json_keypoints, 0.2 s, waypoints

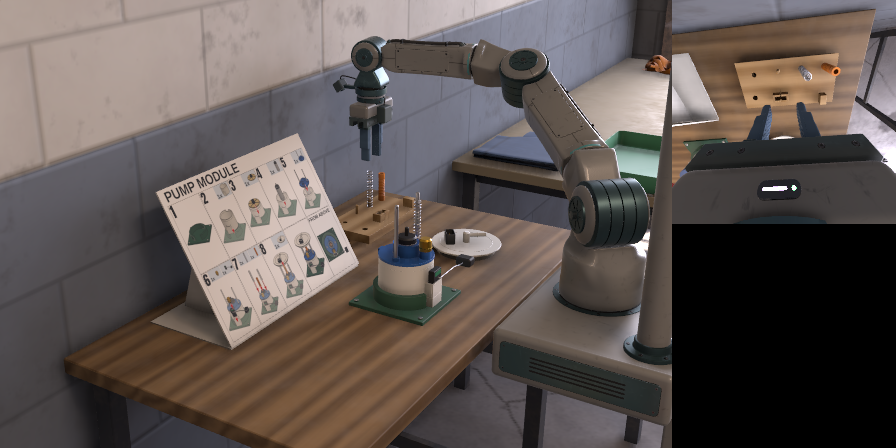R 669 -208 171, -1 0 -100, 0 -100 0, 36. Base. Camera -380 1515 808, 51 -77 -37, -83 -55 -1
{"arm": {"points": [670.9, -208.3, 291.2, 669.3, -180.4, 171.2, 669.1, -236.0, 171.2]}, "base": [0.0, 0.0, 0.000]}

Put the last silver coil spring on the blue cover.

{"arm": {"points": [692.4, -240.7, 261.2, 691.1, -213.7, 141.0, 691.4, -269.4, 141.4]}, "base": [0.6, 0.0, 0.000]}
